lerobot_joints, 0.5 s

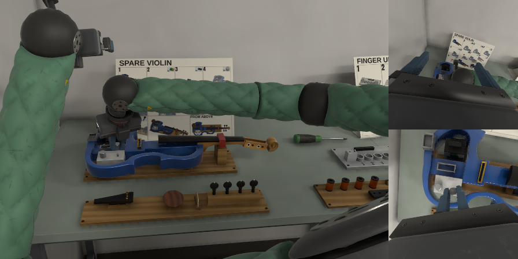R joints 72 4 -77 77 -134 88 69, 892 213 977, 42 -1 -91, -1 -100 0, 16. L joints 39 38 -9 123 -131 75 16, 806 291 1283, 85 -39 -36, -40 -92 6, 110. Torso joints 741. Base. Camera 16 451 1503, 77 -43 -47, -48 -88 1
{"right_j1.pos": 72.0, "right_j2.pos": 4.0, "right_j3.pos": -77.2, "right_j4.pos": 77.0, "right_j5.pos": -134.2, "right_j6.pos": 87.7, "right_j7.pos": 69.4, "right_grip.pos": 15, "left_j1.pos": 39.1, "left_j2.pos": 37.8, "left_j3.pos": -9.2, "left_j4.pos": 122.7, "left_j5.pos": -131.5, "left_j6.pos": 75.1, "left_j7.pos": 16.4, "left_grip.pos": 100, "t1.pos": 740.9, "forward.pos": 0.0, "left.pos": 0.0, "turn_left.pos": 0.0}

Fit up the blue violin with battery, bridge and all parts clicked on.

{"right_j1.pos": 71.7, "right_j2.pos": 3.9, "right_j3.pos": -77.4, "right_j4.pos": 76.7, "right_j5.pos": -134.5, "right_j6.pos": 87.3, "right_j7.pos": 69.4, "right_grip.pos": 0, "left_j1.pos": 39.1, "left_j2.pos": 37.8, "left_j3.pos": -9.1, "left_j4.pos": 122.7, "left_j5.pos": -131.4, "left_j6.pos": 75.1, "left_j7.pos": 16.3, "left_grip.pos": 100, "t1.pos": 740.9, "forward.pos": 0.0, "left.pos": 0.0, "turn_left.pos": 0.0}
